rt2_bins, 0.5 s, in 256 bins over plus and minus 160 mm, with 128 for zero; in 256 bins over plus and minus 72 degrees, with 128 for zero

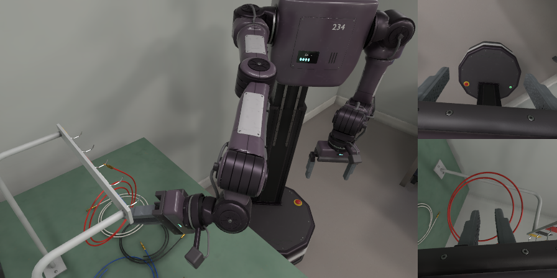R 662 -476 269, -7 -96 -27, 26 -28 93, 22. L 357 48 119, 0 0 -100, 0 -100 0, 110. Camera 1001 -313 741, -79 -3 -61, -5 100 2

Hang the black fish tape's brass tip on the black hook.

0 127 153 92 189 160 167 205 128 128 128 128 128 128 0
